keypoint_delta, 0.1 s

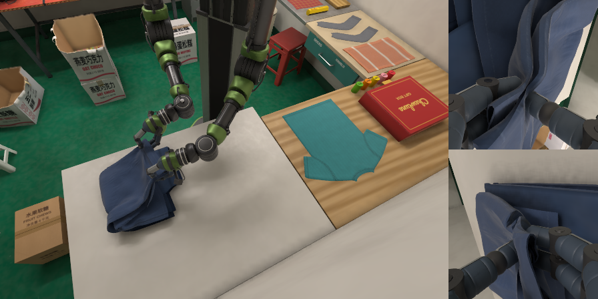R -291 743 432, -54 74 -40, 69 66 31, 1, tips 0 -7 142, 12 11 145, -12 11 145. L -222 737 302, -65 74 -14, -68 -66 -31, 0, tips 0 6 141, 12 -10 145, -12 -9 145. Base. Camera 865, 4 87 50, 100 -5 0

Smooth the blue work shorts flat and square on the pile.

R502504502502501500496496497t500522487i500480490m500480490 L503504501498498499498498499t500480488i500519491m500519490 B500500500
